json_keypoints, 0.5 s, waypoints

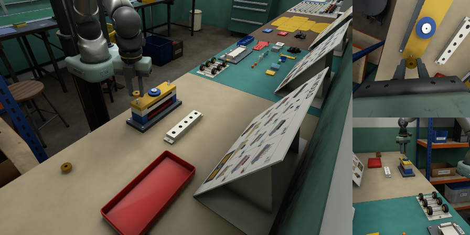R 565 -192 140, 0 0 -100, 87 49 0, 27. Camera 1042 -588 516, -48 62 -63, 79 61 0
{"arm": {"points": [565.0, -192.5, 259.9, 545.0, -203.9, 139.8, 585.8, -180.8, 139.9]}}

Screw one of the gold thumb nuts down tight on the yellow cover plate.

{"arm": {"points": [564.9, -192.4, 251.1, 549.1, -201.4, 131.0, 581.5, -183.1, 131.1]}}
